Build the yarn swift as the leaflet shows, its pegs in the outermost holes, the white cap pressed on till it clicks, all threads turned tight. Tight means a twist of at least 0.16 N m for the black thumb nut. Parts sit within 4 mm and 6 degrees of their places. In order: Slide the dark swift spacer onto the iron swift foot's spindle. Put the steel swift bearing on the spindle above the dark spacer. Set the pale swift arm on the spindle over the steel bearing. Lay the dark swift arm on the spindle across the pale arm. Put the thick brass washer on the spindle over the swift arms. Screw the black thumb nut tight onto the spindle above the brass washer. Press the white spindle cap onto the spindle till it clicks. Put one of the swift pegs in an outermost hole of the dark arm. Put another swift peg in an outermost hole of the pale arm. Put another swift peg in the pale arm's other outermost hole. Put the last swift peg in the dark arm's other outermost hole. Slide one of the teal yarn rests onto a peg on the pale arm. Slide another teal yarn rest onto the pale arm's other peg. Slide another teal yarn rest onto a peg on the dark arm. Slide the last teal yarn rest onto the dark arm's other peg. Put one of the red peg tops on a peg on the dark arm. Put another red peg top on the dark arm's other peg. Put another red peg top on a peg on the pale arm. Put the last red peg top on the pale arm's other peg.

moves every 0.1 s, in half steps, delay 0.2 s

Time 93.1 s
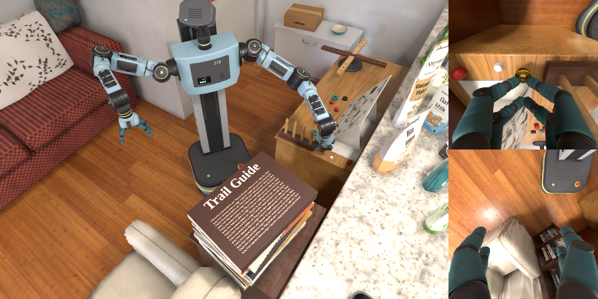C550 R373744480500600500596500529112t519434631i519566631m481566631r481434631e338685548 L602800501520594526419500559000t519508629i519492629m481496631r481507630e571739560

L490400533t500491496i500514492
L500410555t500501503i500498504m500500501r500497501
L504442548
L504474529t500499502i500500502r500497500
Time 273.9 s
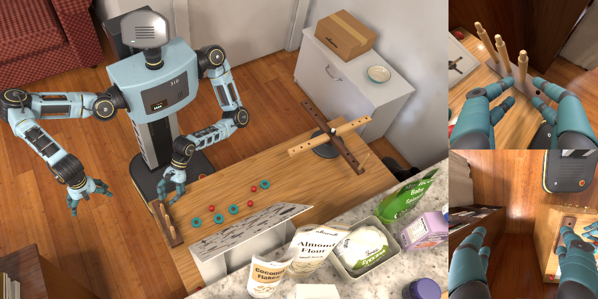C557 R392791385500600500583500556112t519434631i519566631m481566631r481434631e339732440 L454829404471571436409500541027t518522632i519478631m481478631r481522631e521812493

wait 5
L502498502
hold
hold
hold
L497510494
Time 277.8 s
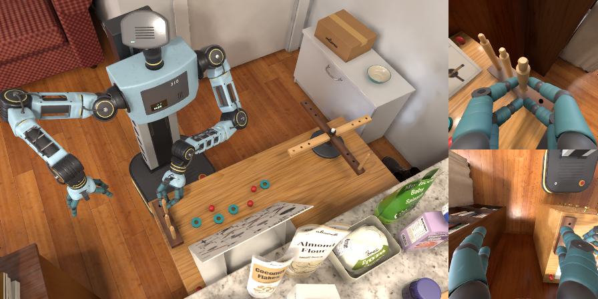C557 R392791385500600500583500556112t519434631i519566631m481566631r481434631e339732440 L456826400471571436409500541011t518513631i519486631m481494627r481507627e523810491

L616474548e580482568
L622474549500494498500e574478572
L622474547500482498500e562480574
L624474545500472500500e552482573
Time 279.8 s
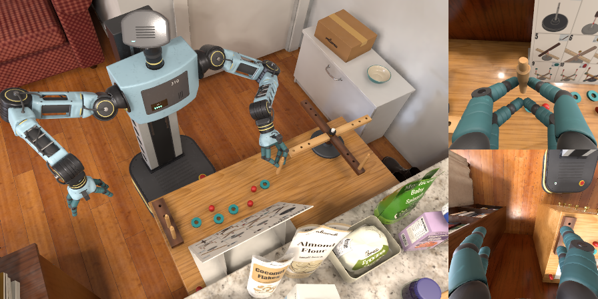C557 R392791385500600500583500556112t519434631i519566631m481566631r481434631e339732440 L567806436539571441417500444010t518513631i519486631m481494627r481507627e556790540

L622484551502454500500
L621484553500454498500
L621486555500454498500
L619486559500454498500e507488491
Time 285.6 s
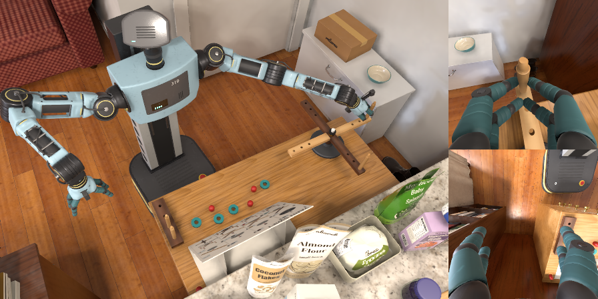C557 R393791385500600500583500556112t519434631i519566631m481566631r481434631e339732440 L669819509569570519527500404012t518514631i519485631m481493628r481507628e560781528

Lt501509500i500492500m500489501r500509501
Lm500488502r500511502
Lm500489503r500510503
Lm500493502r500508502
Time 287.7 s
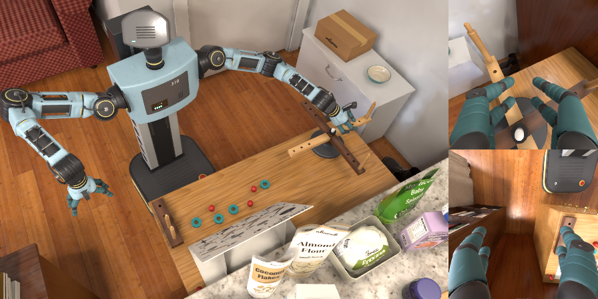C557 R392791385500600500583500556112t519434631i519566631m481566631r481434631e339732440 L641812480571570494492500400027t519522631i519478631m481479631r481521631e557784546

L406490410500540502500
L402492414498542502500e498504498
L401492418498542500500e498504498
L397494425498542500500e500502496
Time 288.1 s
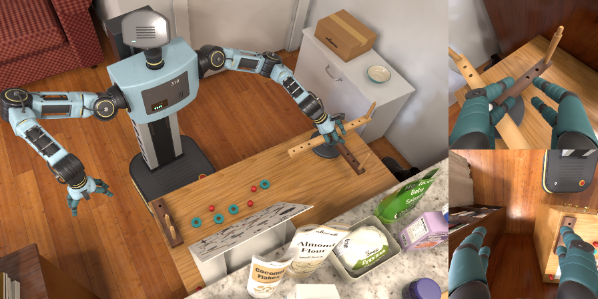C557 R392791385500600500583500556112t519434631i519566631m481566631r481434631e339732440 L624811464568570477467501405027t519522631i519478631m481479631r481521631e557786545

L393496427500540502500
L390496432500540502500
L388498434498542502500
L387498438498542500500
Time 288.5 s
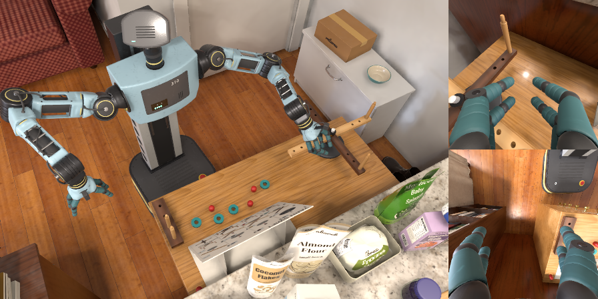C557 R392791385500600500583500556112t519434631i519566631m481566631r481434631e339732440 L605810450560570461445501416027t519522631i519478631m481479631r481521631e556787544

L385500440500542500500
L383500444500542500500e498516478
L383502446500542502500e497516476
L382504449498540502500e495518472
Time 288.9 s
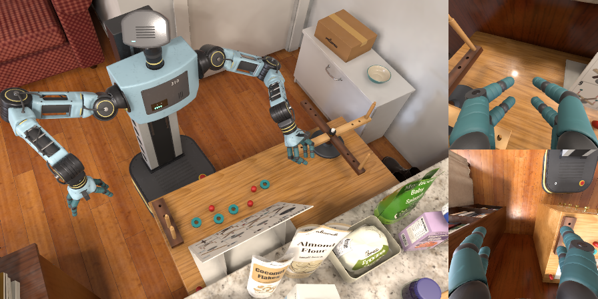C557 R392791385500600500583500556112t519434631i519566631m481566631r481434631e339732440 L584810439548570448426501433027t519522631i519478631m481479631r481521631e556790541

L380504451498540502500e493522469
L380506453498542500500e490524465
L380506455500542500500e490524461
L381508457500542500500e489524457
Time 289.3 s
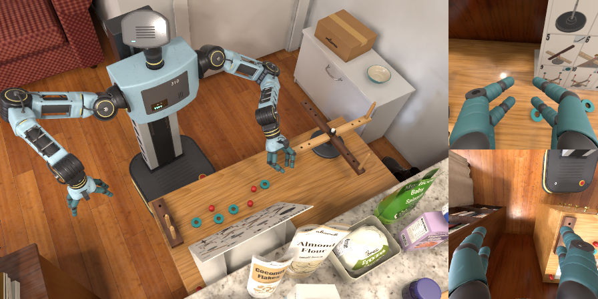C557 R392791385500600500583500556112t519434631i519566631m481566631r481434631e339732440 L563811429534570437412500453027t519522631i519478631m481479631r481521631e554794536

L379508459500540502500e487524455
L379510459498540502500e485524451
L379510461498540502500
L379514461500542500500
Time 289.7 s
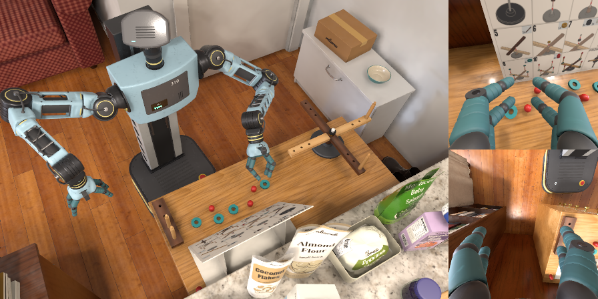C557 R392791385500600500583500556112t519434631i519566631m481566631r481434631e339732440 L540813421517571431403501477027t519522631i519478631m481479631r481521631e552799528

L379514461500542500500
L381516461500540500500
L381516461498540502500
L381518461498540502500e469514439
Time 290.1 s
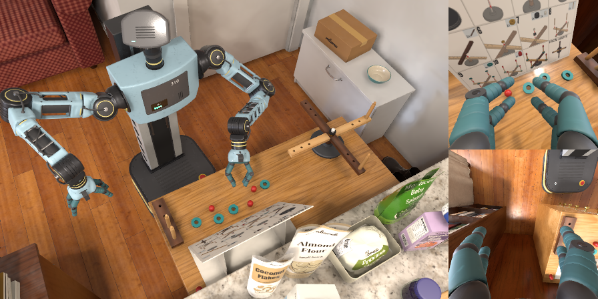C557 R392791385500600500583500556112t519434631i519566631m481566631r481434631e339732440 L518816414499571429400501502027t519522631i519478631m481479631r481521631e547803517

L383520460500540502500e469510437
L383524459500540500500e465506433
L385526456500540500500
L386528454498540500500
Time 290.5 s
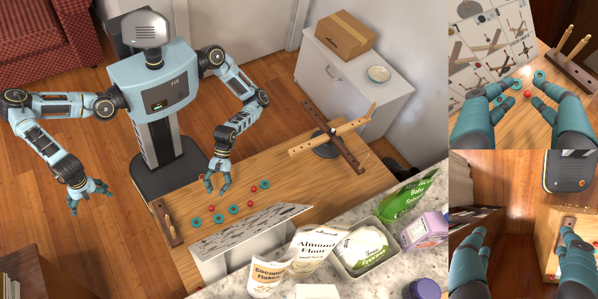C557 R392791385500600500583500556112t519434631i519566631m481566631r481434631e339732440 L496819407482571432404500526027t519522631i519478631m481479631r481521631e541805506

L390528452498540502500
L400528453498534502500
L413526457500524502500
L434522463500514500500
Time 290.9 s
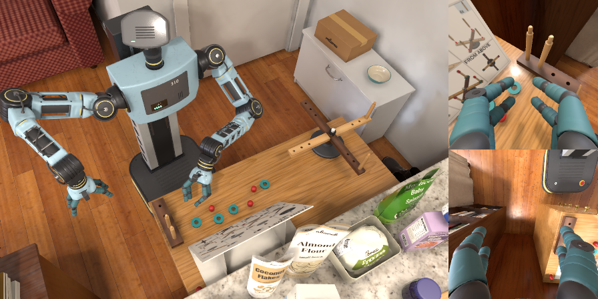C557 R392791385500600500583500556112t519434631i519566631m481566631r481434631e339732440 L474825399465571439413500549027t519522631i519478631m481479631r481521631e531806494

L451518471
L474510483
L489504495
hold
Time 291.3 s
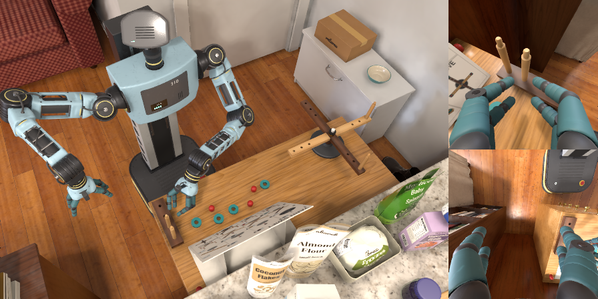C557 R392791385500600500583500556112t519434631i519566631m481566631r481434631e339732440 L462829392460571442418500557027t519522631i519478631m481479631r481521631e524806487

hold
hold
hold
hold
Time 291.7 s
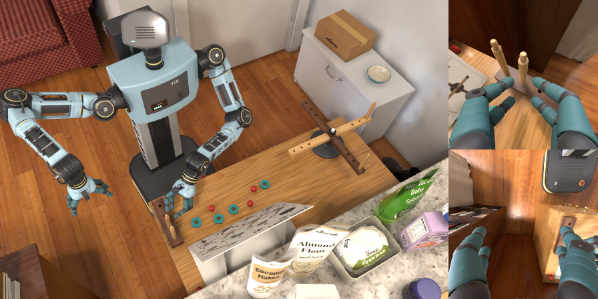C557 R392791385500600500583500556112t519434631i519566631m481566631r481434631e339732440 L462829392460571442418500557027t519522631i519478631m481479631r481521631e524806487

hold
hold
L504500502
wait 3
L496510496
L491520489498500502500
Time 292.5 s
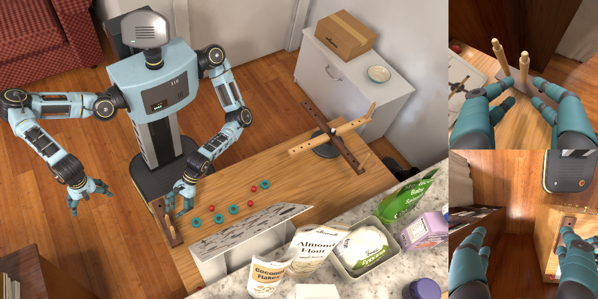C557 R392791385500600500583500556112t519434631i519566631m481566631r481434631e339732440 L462829392460571442418500557027t519522631i519478631m481479631r481521631e524806487

L486522483
L486518481e486496485
L488512483
L490508485
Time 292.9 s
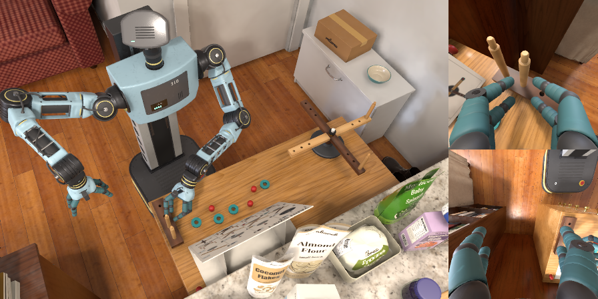C557 R392791385500600500583500556112t519434631i519566631m481566631r481434631e339732440 L460833389459570442418500557027t519522631i519478631m481479631r481521631e521806486

L493504491
hold
hold
hold
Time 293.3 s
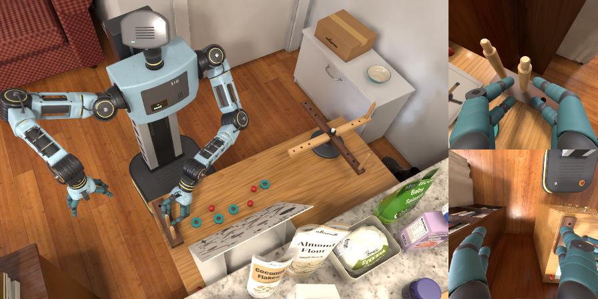C557 R392791385500600500583500556112t519434631i519566631m481566631r481434631e339732440 L458834386459570442418500557027t519522631i519478631m481479631r481521631e519805484

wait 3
Lt500495500i500505500m500505500r500495500
hold
Lt500495500i500505500m500506500r500495500
Lt500495500i500505500m500505500r500495500
Lt500498500i500503499m500503499r500497499
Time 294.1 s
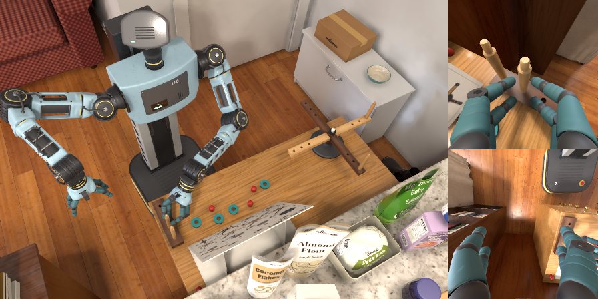C557 R392791385500600500583500556112t519434631i519566631m481566631r481434631e339732440 L458834386460570442418500557019t519517631i519482631m481483631r481517631e519805484

Lt500495498i500508497m500508497r500492497
Lt500498499i500503499m500503499r500498499
Lt500496498i500506498m500506498r500494498
Lt500493498i500511496m500508497r500492497
